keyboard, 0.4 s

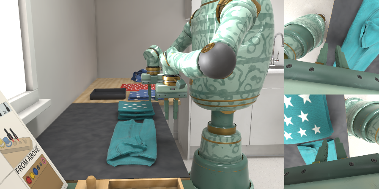R 52 268 1241, 0 100 -1, 100 0 5, 21. L 105 271 949, 0 100 0, -100 0 -5, 20. Base. Camera 1180, 0 20 98, 100 1 0

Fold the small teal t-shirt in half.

R> s2 e3 L> a8 r2 w4 e3
